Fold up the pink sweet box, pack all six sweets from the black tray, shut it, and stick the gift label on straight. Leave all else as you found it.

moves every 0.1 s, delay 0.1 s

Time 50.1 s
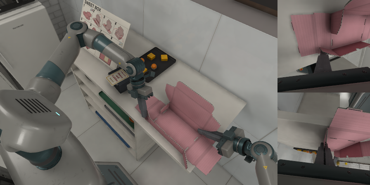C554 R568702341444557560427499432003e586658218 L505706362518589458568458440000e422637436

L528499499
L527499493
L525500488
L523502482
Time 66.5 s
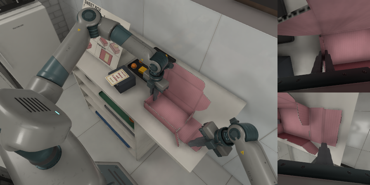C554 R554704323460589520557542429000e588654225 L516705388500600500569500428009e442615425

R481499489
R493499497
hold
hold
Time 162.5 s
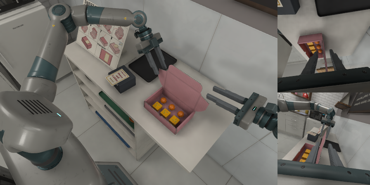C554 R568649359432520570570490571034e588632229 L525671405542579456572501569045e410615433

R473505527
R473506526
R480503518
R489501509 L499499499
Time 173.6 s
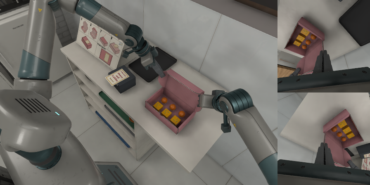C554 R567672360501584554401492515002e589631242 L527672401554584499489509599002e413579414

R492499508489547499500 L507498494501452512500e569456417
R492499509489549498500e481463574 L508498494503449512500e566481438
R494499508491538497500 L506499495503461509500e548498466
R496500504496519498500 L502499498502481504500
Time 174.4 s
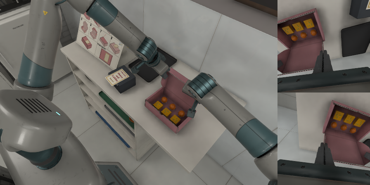C554 R564672362525586544416497555002e585619261 L528672399544586524447503585002e434561386

R501502488511456491500e506531437 L487502499507544489500e448530555
R501502492507472494500 L491501499505528493500
R500501496
hold
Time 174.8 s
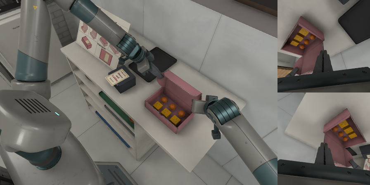C554 R564673358507578562401500512002e589630238 L524673399562579506491500600002e416568404

R500500499500499499500
hold
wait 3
L499501498
hold
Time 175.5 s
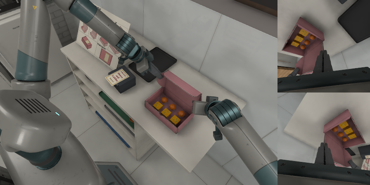C554 R564673358506578562401500510002e589630237 L524673399562578505492499600002e415569405

hold
hold
R500500499500500499538 L499501498499500500538
hold
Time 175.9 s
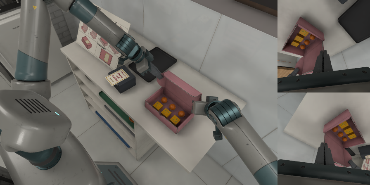C554 R564673358506578562401500510002e589630237 L524673399562578505492499600002e415569405

hold
hold
L498498499
R498490493 L492491499e489503505
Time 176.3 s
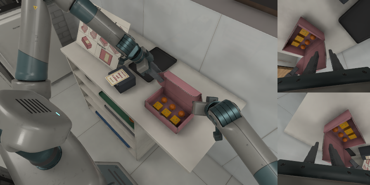C554 R565673358507578562401501510040e589630237 L524673398562578505492500600040e415569405

R497480485 L484481498e472509513
R496472478 L477472498e459516520
R496469476499499500500 L475469498500501500500e455522524
R501477482500492501500 L480477502500509499500e457541536
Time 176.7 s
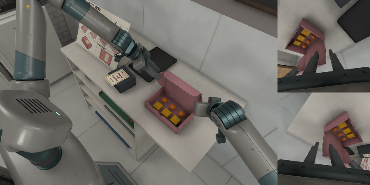C554 R564667353507578562401501510040e588628233 L520667398562578505492500600040e407571408

R508488489502483502500 L489489508499518498500e462564548
R514498496503475503500 L495499514497525497500e469582553
R516502499504471503500 L498503517497529496500e478588549
R515503500504469503500 L498503516497531495500e487580538
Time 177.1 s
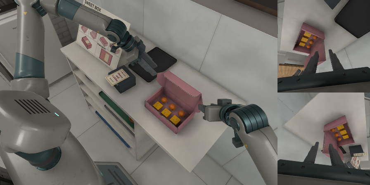C554 R567663349492577563401499490040e587630226 L516663401563577491512502599040e393589422

R514505500505467503500 L499505515497533495500e500568528
R514507503505465503500 L502508514497535494500e513557521
R513511507506464503500 L507511512496537494500
R511513510506463503500 L511513510496538494500
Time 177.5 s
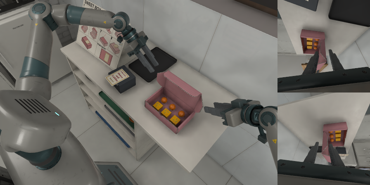C554 R572665350465573559412496452040e588637227 L516665406558573464549503587040e391613433

R507515513506462503500 L513515507496538494500
R505515513506462503500 L514515504496538494500
R503516514506462503500 L513516503497538494500
R502516513505462502500 L513515502497538494500
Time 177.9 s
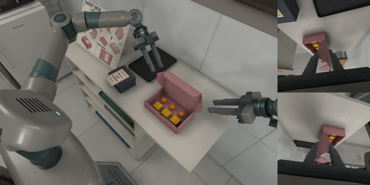C554 R575670354439567542441498419040e590644244 L521670409540568438582503557040e407627437

R500512510504471502500 L509511500497529495500
R499506505502483501500 L505506499498517497500
R498501500
hold
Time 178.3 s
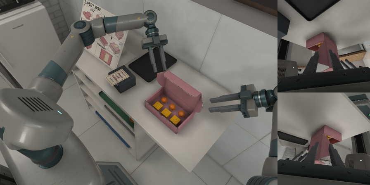C554 R576674358427564524469500405040e588647265 L524674410522563426596500529040e427635434

hold
hold
hold
hold
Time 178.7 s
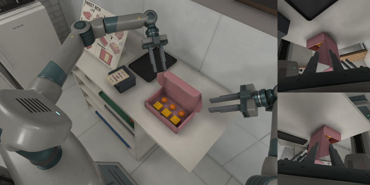C554 R576674357427564523470500405040e588647266 L524674410522564426596500528040e427635434

R500499500 L500499500
hold
R500500500
hold
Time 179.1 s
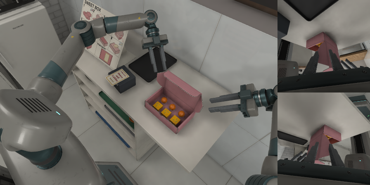C554 R576674358427564523470500405040e588647266 L524674410522564426596500528040e428635434

hold
hold
R489498506500500499500 L506499490501500500500e509496497
R479498513501501499500 L513498480502501499500
R472498514 L515498473
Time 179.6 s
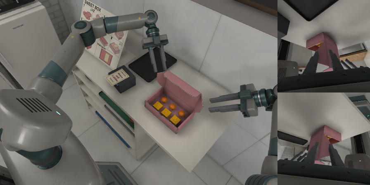C554 R575674359427565524470501405040e588647267 L525674409522564426596500528040e429634434

R472499510 L511499473501499499500
R477498507500506500500e502499493 L507499478500494500500
R482498506500512500500 L505499483500488500500
R485499506500518500500 L505499486500482500500
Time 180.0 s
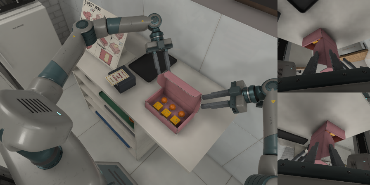C554 R567674362428565525468501405040e588647266 L529674401523565428596499529040e430633433

R485499506501521500500 L505499486500479499500
R486499507501522500500 L506499486500478499500
R487498507501522501500 L506499487499478499500e474491504
R489499506501521501500 L505499488499479499500e477487502
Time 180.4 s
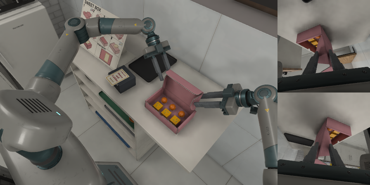C554 R562674365436566541447502415040e590647255 L531674397538565435587498550040e420631435

R490499504501519501500 L504498490499480499500
R493499502501514500500 L502499493500486499500
hold
L500499499
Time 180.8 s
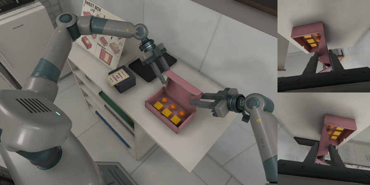C554 R559674366447565555429502430040e590646246 L533674393554565446572498569040e412626436

hold
hold
hold
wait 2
R498499500 L498499500
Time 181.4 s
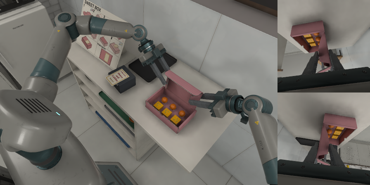C554 R559674367448565556428502431040e590646245 L533674393554564446572498569040e412626436

hold
hold
hold
hold
R499499503500500500490 L503499500500500500490
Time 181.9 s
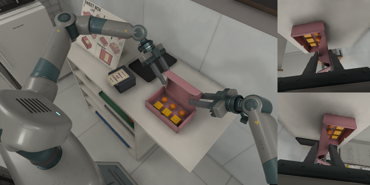C554 R559674367448565556428502431040e590646245 L533674393554565446572498569040e411626436

R500499506500500500490 L507499500500500500490
R500499508500500500467 L508499500500500500490
R500499507 L507499500500500500469
hold
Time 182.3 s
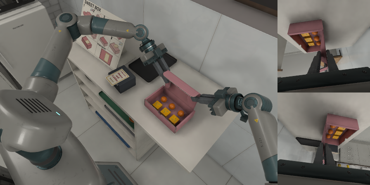C554 R559674368448565555428502430006e590646247 L535674394554565446572498570010e413626436

hold
hold
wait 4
R497499499501501500534 L499499496500499500533
R496499497 L497499495
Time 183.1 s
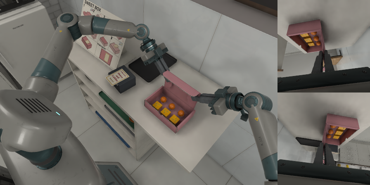C554 R560674369447565555429501430006e590646248 L535674394553565445573498569007e414626436

R495500495 L495499495
R498499492 L491499498
R509499483 L483499510
R521499473 L473499522
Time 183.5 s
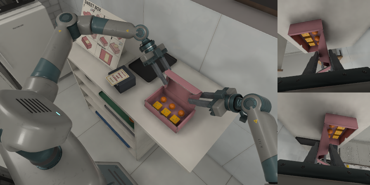C554 R558674368448564556428502430040e590647246 L534674393554565446572498569040e413626436

R531499466 L467499532
R534498467 L463499532
R538493486498500502500 L457500517501501500500e462504501
R540488508496500503500e501492529 L451502499504504500500e460499499
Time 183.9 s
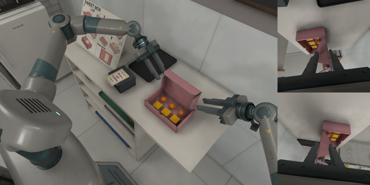C554 R567674358448564556428502431040e590648237 L524674402554565446572498570040e403629437

R538484527495500505500e501488553 L453505483511512500500
R530483537494500505500e498486561 L460508475519519500500
R509488542495500505500e496489559 L470510469524525500500
R486493543495500505500 L476513466526527501500
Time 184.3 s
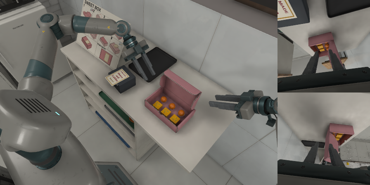C554 R580670363444564553428495431040e590645249 L509676399549570448579490561040e391627437

R468497543495500505500 L481514464526527501500
R460499542495500504500 L483515463527527501500
R457500540495501504500 L485516463527527500500
R458500536495501504500 L487516462527527500500
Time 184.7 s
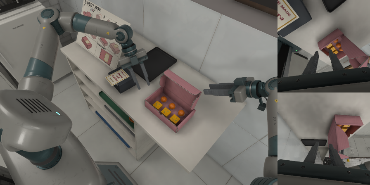C554 R574668378440564548429486431040e588643266 L502681387533585459593477528040e397620435

R470499525 L490517462526527500500e544471489
R484499512498500502500 L495516463526526500500
L502516464526526500500
L510516466526526500500
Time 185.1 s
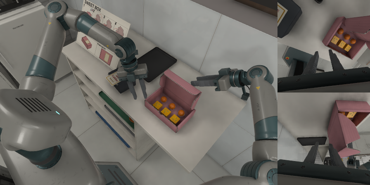C554 R563669388438564546429480432040e586642276 L499687375524595479596474489040e411610432

L516515469526527501500
L520514472527526500500e577474460
L523513473527527500500e576476454
L525513473525525500500e573481450
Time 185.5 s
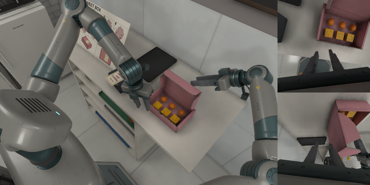C554 R563669388437563545430479432040e586642276 L503692364520598503587483453040e435600422

L528514470520521500500e568491451
L530514469514514499500
L523510476508508499500
hold
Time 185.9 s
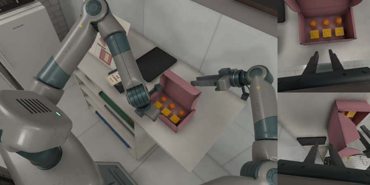C554 R563669388437563546430479432040e586642276 L513697354523595522572499430040e459595405

hold
hold
hold
hold
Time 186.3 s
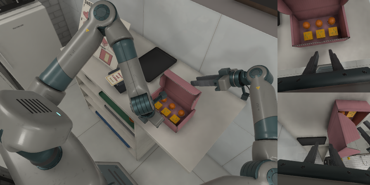C554 R563669388437563546430479432040e586642276 L516699351525594524569501428040e464596400

R493499496500500500460 L505505509499500500490
R487499492 L511510518
R483499490 L512510520499499500500
R481500489 L510505515
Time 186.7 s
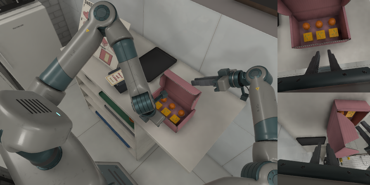C554 R561669387437563546430479432004e586643274 L518700353525594524569500428030e464598402

R482499487 L506501507
R481499484501500501500 L502499503
R479500481502500500500e505502480
R477503478502500498500e505502474
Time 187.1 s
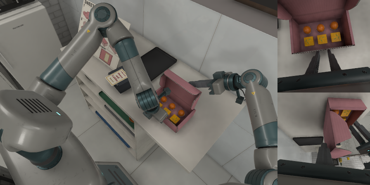C554 R555669383438563546429480432000e587643269 L521702357524594523570500429030e463600404

R476505477503499496500e505502474
R476509478504499495500e503504474
R477511479505499495500e503505474 L499499500e499501499
R479515480506499495500
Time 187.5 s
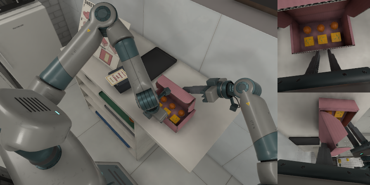C554 R548670376440564548429485431000e589644259 L521702357524594523570500429030e463600405

R481516483506499494500
R483518484505500494500
R486518487504500495500
R488517489504500496500 L498497499
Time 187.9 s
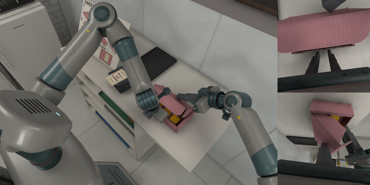C554 R542676370444564553428495431000e590646251 L521702357524594523570500429030e463599404

R492513493503499497500 L493483494
R495508496501499498500 L488467490
L489456491
L495456497
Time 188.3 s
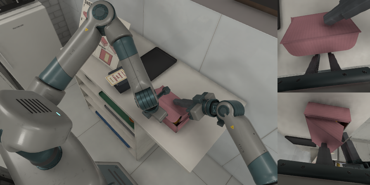C554 R539681367446564555428500430000e590648247 L519697356524594523570500429030e461596404

L503470505e487486500
L510486510e493496503
L513497513
L512501513
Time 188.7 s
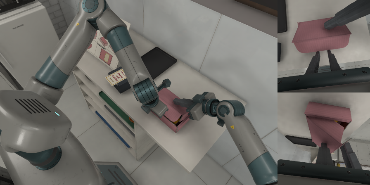C554 R539680367447563556428501431000e590648247 L519687356524594523570500428030e456591403

R496506497 L510501511
R495508496 L508501508
R494512495 L505504505
R494511496 L500511501
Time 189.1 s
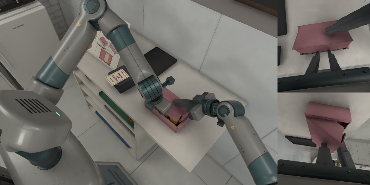C554 R539681367447564556428501431000e590648246 L522688359523595523570500428030e457592404

R494512496 L497516499
R494513497 L494515497
R495512498 L480503492
R496510498 L465489490e485486501
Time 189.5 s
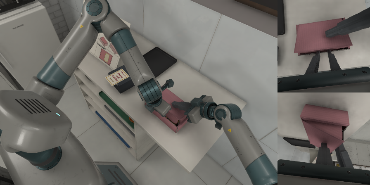C554 R537685365447564555428500430000e590650245 L522692359524594523570500429030e458594405

R497510499 L455479505499500501500e465482513
R497511499 L453477524498500502500e447488526
R497513499 L455481542494500506500e434502540
R498513500 L458487551490500510500e429515544
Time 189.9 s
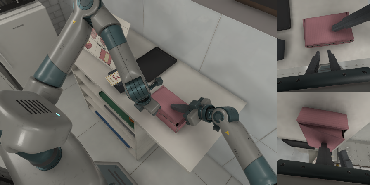C554 R537689365446564555428500430000e590652245 L510687360524594523570500429030e449589408

R498512500 L460491555488500513500e430522542
R499510500 L462493552488500513500e437525535
R499507500 L472494536491500510500e458518522
L485497518
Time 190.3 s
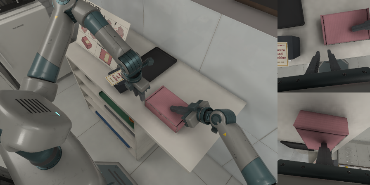C554 R536693365447564555428500430000e590654245 L496683378512599511570499428030e425595422

hold
hold
R500502499 L500499500
hold
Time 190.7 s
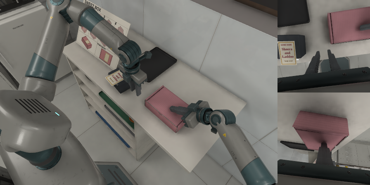C554 R536693365446564555428500430000e590654245 L493683382507600506570499428030e419598425

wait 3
R499499500e500497503 L499497500
R499495500e500492502 L499493500e500494501
R499489500e500486502 L499487500e500489501
R499481500e500481501 L499481499e501483501
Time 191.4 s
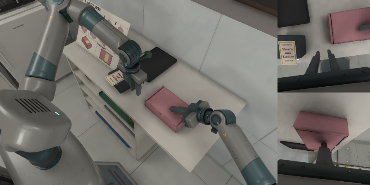C554 R537693365446564555428500430000e590653245 L493682383507600507570500428030e419597425

R499474499e500476501 L499475499e501478500
R499469499e500474501 L499470499e500475500
R499468499e500473502 L499469499e499474500
R499470500e500475502 L499470500e500475500
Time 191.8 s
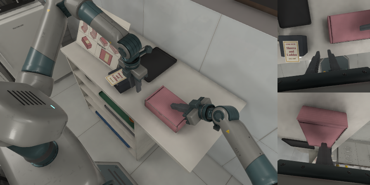C554 R537685365447564555428500430000e590646244 L493674382507600507570500428030e419589425

R499472500e500475502 L499473500e500476501
R499473500e500476502 L499474500e501476501
R499473500e500475501 L499473499e501475501
R499474499e500475501 L499474499e501475501
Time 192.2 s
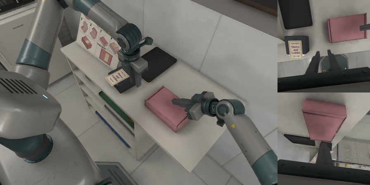C554 R537676365447564555428500430000e590637245 L493665383507600507570500428030e419580425

R499474499e500475501 L499473499e501475501
R499474499e500475501 L499474500e501476501
R499473500e500475502 L499473500e501476501
R499474500e500475502 L499474500e501476501
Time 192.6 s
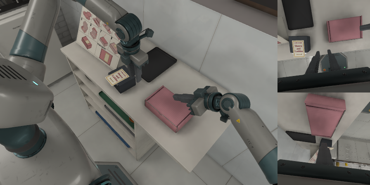C554 R537666365447564555428500430000e590625244 L493654382507600507570500428030e419569425

R499472500e500475502 L499473499e501475501
R498472500e500475502 L499472499e501474500
R498473499e500475502 L498473499e501475501
R498474499e500475501 L498474499e501475501
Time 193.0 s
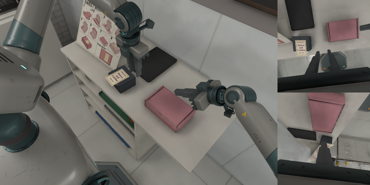C554 R537658365447564555428500430000e590618245 L493646383507600507570500428030e419562425

R499474499e500475501 L499474500e501475501
R499472500e500475502 L499473500e501475501
R499472500e500474502 L499472500e501475501
R499472500e500474502 L499472499e501475501
